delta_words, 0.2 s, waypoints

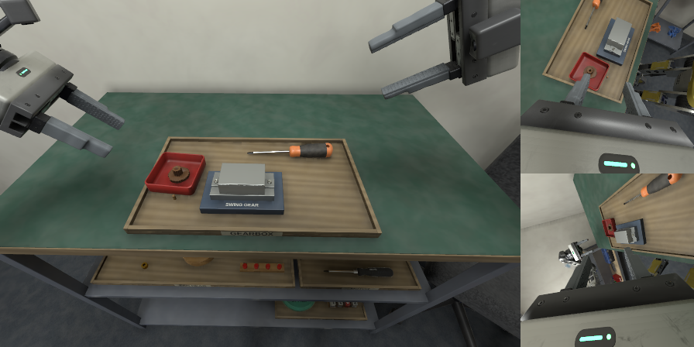R 169 120 309, -83 54 16, 53 84 -10, 60. L -234 208 283, 65 76 10, 15 0 -99, 60. Base. Head 3 46. Camera 376, 0 72 69, 100 0 0

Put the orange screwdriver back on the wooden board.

done
